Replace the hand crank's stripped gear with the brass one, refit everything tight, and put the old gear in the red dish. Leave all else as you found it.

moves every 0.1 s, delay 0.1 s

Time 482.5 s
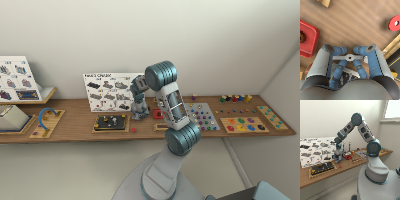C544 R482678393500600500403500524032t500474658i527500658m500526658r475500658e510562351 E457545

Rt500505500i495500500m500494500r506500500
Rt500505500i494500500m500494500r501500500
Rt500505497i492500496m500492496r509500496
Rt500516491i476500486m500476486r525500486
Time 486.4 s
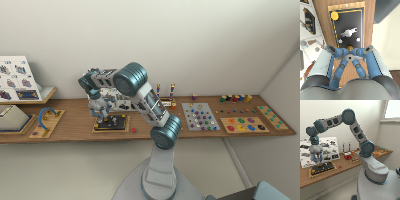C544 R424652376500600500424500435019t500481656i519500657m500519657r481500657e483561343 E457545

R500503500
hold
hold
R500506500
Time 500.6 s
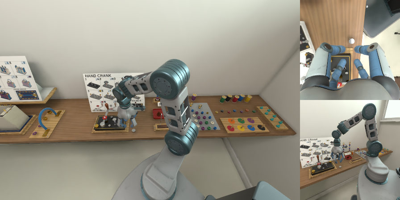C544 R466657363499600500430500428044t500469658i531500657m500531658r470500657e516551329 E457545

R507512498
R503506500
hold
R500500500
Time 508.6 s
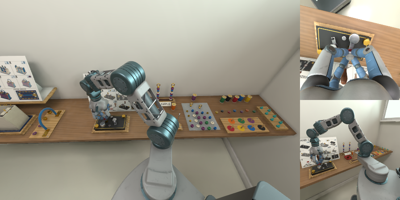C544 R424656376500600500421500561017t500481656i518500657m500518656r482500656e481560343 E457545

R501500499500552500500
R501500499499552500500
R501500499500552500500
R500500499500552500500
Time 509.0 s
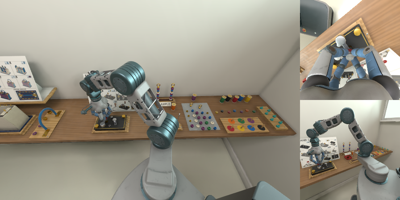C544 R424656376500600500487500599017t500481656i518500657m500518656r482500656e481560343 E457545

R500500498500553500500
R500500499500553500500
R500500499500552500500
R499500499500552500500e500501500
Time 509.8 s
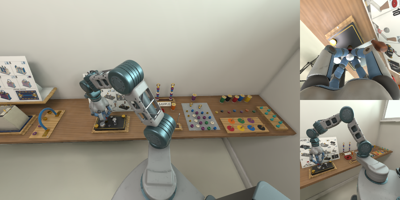C544 R424656376500600500599500516017t500481656i518500657m500518656r482500656e479558343 E457545

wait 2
Rt500515492i473500483m500474483r526500484
Rt500505498i490500496m500491496r509500496
Rt500499500i501500500m500501500r499500500
Rt500497500i503500500m500503500r497500500
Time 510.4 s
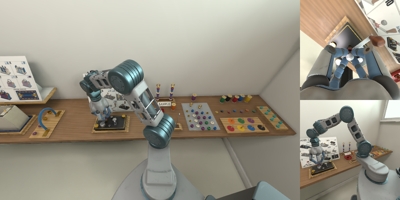C544 R424656376500600500600500506018t500481656i519500657m500518656r482500657e479558343 E457545

Rt500495500i504500500m500504500r495500500
Rt500493501i507500500m500507500r492500500
R500500500t500495501i507500500m500508500
Ri504500500m500505500
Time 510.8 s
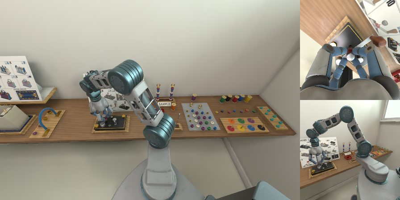C544 R424656376500600500600500506032t500474657i525500657m500525657r475500657e479558343 E457545

R500500501500497500500
R501499501500479500500
R501499500500459500500
R500499500500449500500
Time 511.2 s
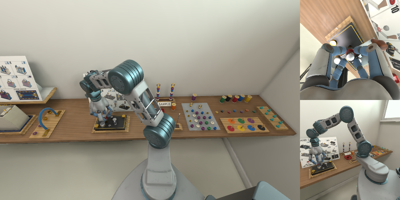C544 R424656376500600500596500527036t500473657i528500657m500528657r472500657e479558343 E457545

R500500500500447500500
R500500500500446500500
R500500500500447500500e503504501
R500500500500447500500
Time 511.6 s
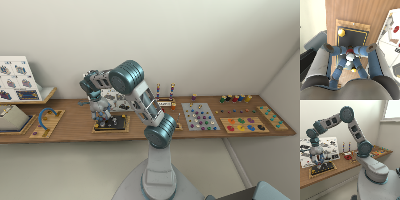C544 R424656376500600500548500588036t500473657i528500657m500528657r472500657e480558343 E457545

R500500500500447500500
R500500500500447500500
R500500500500447500500
R500500500500447500500
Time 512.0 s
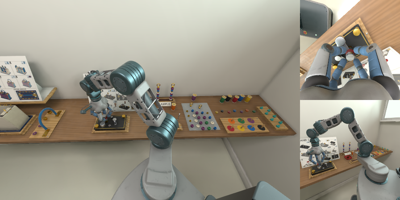C544 R424656376500600500472500596036t500473657i528500657m500528657r472500657e481559343 E457545

R500500500500447500500
R500500500500447500500
R500500500500447500500e502505501
R500500500500448500500
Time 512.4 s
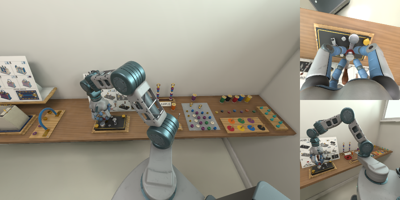C544 R424656376500600500412500548036t500473657i528500657m500528657r472500657e481560343 E457545

R500500500500448500500
R499500500501447500500
R500500500501447500500
R501499500500447500500
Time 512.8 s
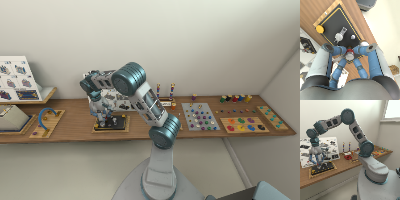C544 R424656376500600500404500472036t500473657i528500657m500528657r472500657e482561343 E457545

R500500500500447499500
R500500500500447500500
R500500499500447500500e502504500
R500500500501447500500
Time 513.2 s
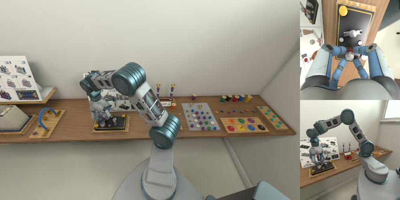C544 R424656376500600499452499412036t500473657i528500657m500528657r472500657e482561344 E457545

R500500500501447500500
R500500500500447500500
R500500500500447500500
R500500500500448500500
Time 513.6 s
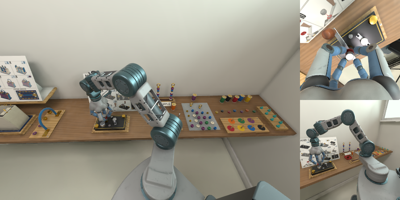C544 R424656376500600500529500404036t500473657i528500657m500528657r472500657e482562343 E457545

R500500500500451500500
R500500500500469500500
R500500500500489500500
R500500500
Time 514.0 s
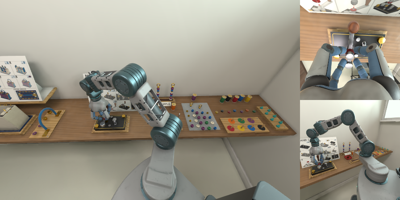C544 R424656376500600500576500435036t500473657i528500657m500528657r472500657e482562343 E457545

hold
Rt500505500i495500500m500496500r504500500
hold
Rt500505500i495500500
Rt500505500i495500500m500496500r504500500
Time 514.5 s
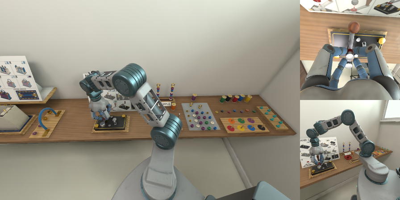C544 R424656376500600500576500435030t500476657i525500657m500526657r474500657e482562343 E457545

Rt500505500i495500500r504500500
Rt500499500i495500500m500496501r504500501
Rt500499500i500500499m500496501r504500501
Ri501500499m500496500r505500500
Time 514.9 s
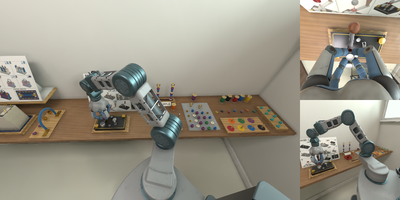C544 R424656376500600500576500435023t500479658i520500658m500522657r479500657e482562343 E457545

Rm500494500r500500499
Rt500509496i486500495m500488494r513500494
Rt500515493i476500489m500479488r522500488
Rt500518491i473500486m500475484r527500485
R500499500500503500500t500517491i474500485r526500484
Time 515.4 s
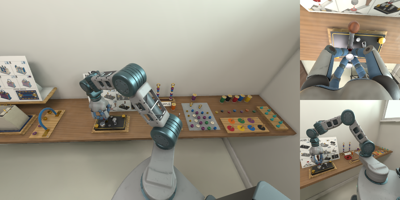C544 R424656376500600500576500435019t500480657i519500657m500518657r481500657e482562343 E457545

R500499500500521500500m500475484r526500484e502502500
R500499500500541500500i473500484m500474484r527500484
R500499500500551501500t500518490i471500482m500472482r529500482
R500499500500553500500t500521488i468500479m500469479r532500479
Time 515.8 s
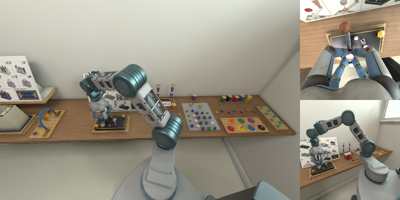C544 R424656376500600500560500420018t500481657i519500657m500518657r482500657e482563343 E457545

R500499500500554500500t500522486i465500476m500467476r534500476
R500499500500554500500
R500499500500553500500t500522487
R500499500500553500500e500501500
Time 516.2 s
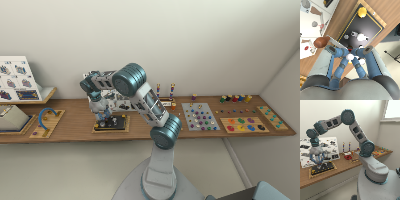C544 R424656376500600500476500403017t500481656i518500657m500517657r482500657e482561343 E457545

R501499500500553500500
R501499500500553500500
R501499500500553500500
R501499500500553500500
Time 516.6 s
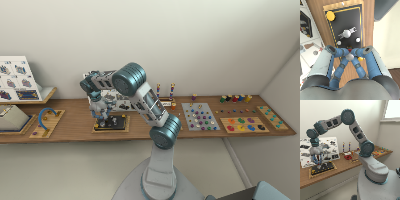C544 R424656376500600500415500448017t500481656i518500657m500517657r482500657e482561343 E457545

R501499500500553500500
R501499500500553499500e499501500
R501499499499553500500
R501499499500553500500
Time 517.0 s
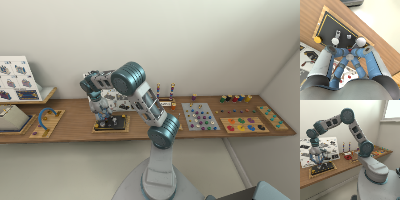C544 R424656376500600500403500524017t500481656i518500657m500517657r482500657e481560343 E457545

R501499499500553500500
R501499499500553500500
R501499499499553500500
R500499499499553500500t500521488i465501475m499467477r534501477
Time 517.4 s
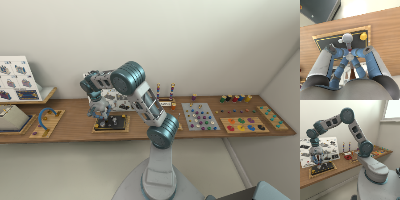C544 R424656376500600500449499586017t500481656i518500657m500518657r482500657e481559343 E457545

R500499499500553500500e500500500
R500499499500552500500m499467477
R500499499500552500500i465501475m499467477r534501477
R500499499500553500500i465501475m499467477r534501477
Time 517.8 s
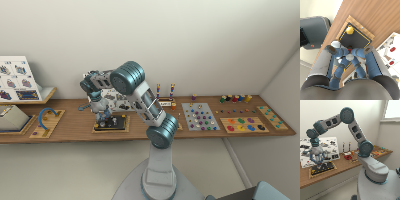C544 R424657376500600500524500597017t500481656i518500657m500517657r482500657e480559343 E457545

R500499499500553500500i465501475m499467477r534501477
R500499499500553500500i465501475m498467477r534501477
R500499499500553500500i465501475m498467477r534501477
R500499499500550500500i465501475m498467477r534501477e502500499
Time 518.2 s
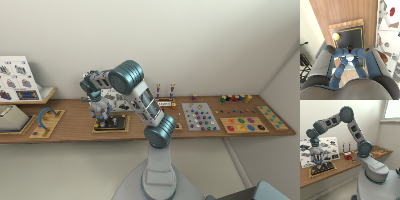C544 R424657376500600500580500559017t500481656i518500657m500517657r482500657e479558343 E457545

R500499500500531500500i465501475m498467477r534501477
R500499500500511500500i465501475m498467477r534501477
Ri465501475m498467477r534501477
Ri465501475m498467477r534501477
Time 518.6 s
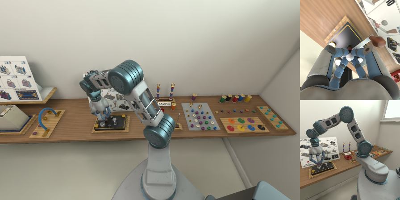C544 R425656376501600500600499506017t500481656i518500657m500517657r482500657e479558343 E457545

Ri465501475m498467477r534501477
Ri465501474m498467477r534501477
R499498500i464501474m498467477r534501477
Ri464501475m498467477r534501477
R499498500500500501500i465501475m498467477r534501477
Ri465501475m498467477r534501477
Ri464501475m498467477r534501477
Ri464501475m498467477r534501477
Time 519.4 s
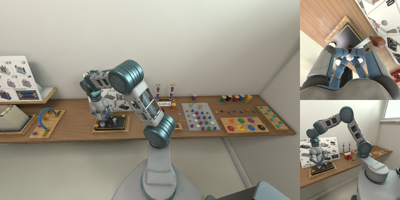C544 R424656376500600500600500506017t500481656i518500657m500517657r482500657e479558343 E457545

Rt500511495i480501489m499482490r518501490
Rt500499500i501500500m500499500r501500500
Rt500498500i502500500m500502500r498500500
Rt500496500i504500500m500504500r496500500
R500499500t500493500i507500499m500508499r493500499
Ri507500500m500508499r492500499
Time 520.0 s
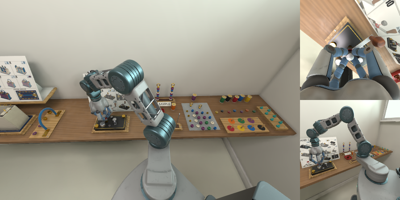C544 R424656376500600500600500506024t500478657i521500657m500521658r479500658e479558343 E457545

Rm500506500r495500500
Rt500499501m500502501
R500500500500488500500
R500500500500468500500
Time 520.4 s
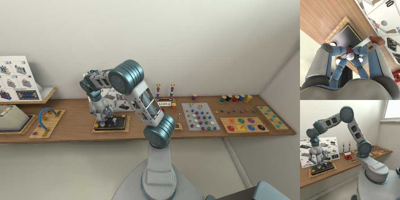C544 R424656376500600500600500506037t500472657i528500657m500528657r472500657e480558343 E457545

R500500500500453500500
R500500500500448500500
R500500500500447500500
R501500500500447500500
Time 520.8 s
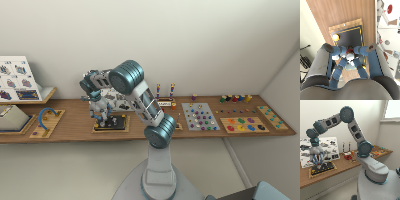C544 R424656376500600500579500562037t500472658i528500657m500528658r472500657e480558343 E457545

R501500500500447500500
R500500500500447500500
R499500500500447500500e502504501
R499500500500447500500
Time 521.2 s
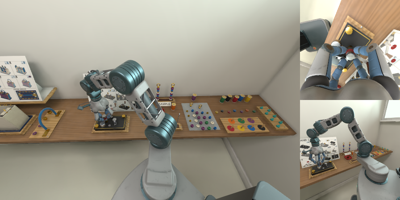C544 R424656376500600500511500599037t500472658i528500657m500528658r472500657e480559343 E457545

R501500500500447500500
R500500500500447500500
R500500500500447500500
R500500500500447500500
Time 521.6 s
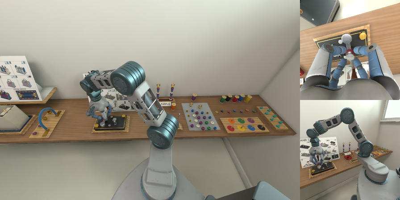C544 R424656376500600500437500578037t500472658i528500657m500528658r472500657e481560343 E457545

R500500500500447500500
R500500500501447500500e502504500
R500499500501447500500
R500499500500448500500
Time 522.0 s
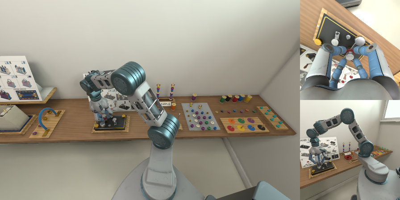C544 R424656376500600500402500520037t500472658i528500657m500528658r472500657e481560343 E457545

R500500500500448500500
R500501500500447500500
R500500500500447500500
R500500500500447500500
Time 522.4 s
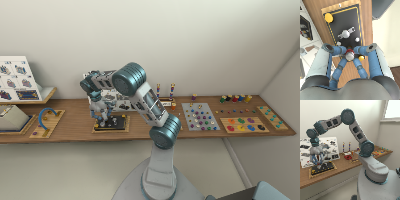C544 R424656376500600500422500437037t500472658i528500657m500528658r472500657e482561344 E457545

R500500500501447500500
R500499500501447500500e502504499
R500499500500447500500
R501500500500447500500
